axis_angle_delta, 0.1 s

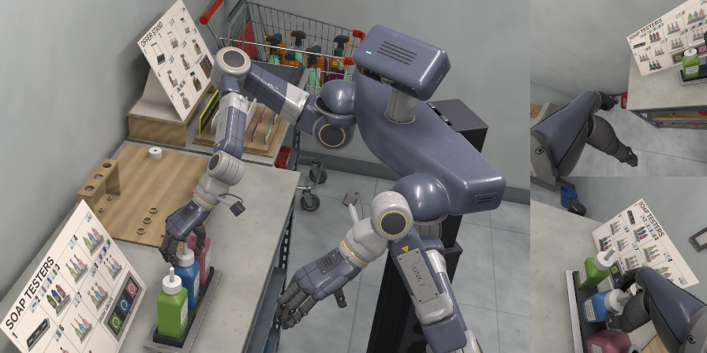R 498 -60 181, 0 -1 -100, 96 29 -1, 49, tips 15 14 124, 24 79 125, 6 79 125, -10 40 65, -21 39 59. L 349 351 381, 0 0 -100, -100 0 0, 96, tips 15 12 123, 21 -106 124, 4 -106 125, -13 -107 122, -28 -104 102. Base. Camera 745 1159 1286, -27 -77 -57, -95 29 6

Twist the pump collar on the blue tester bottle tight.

right position: 0.1 0.0 0.0; rotation: 0.04 0.01 1.00 17.5; gripper: 4.9; thumb: 0.0 0.0 0.0; index: 0.0 -0.1 0.0; middle: 0.0 0.0 0.0; ring: 0.0 0.0 0.0; little: 0.1 0.0 0.0
left position: 0.0 0.0 0.0; rotation: 0.94 -0.33 0.02 0.1
base: 0.0 0.0 0.0
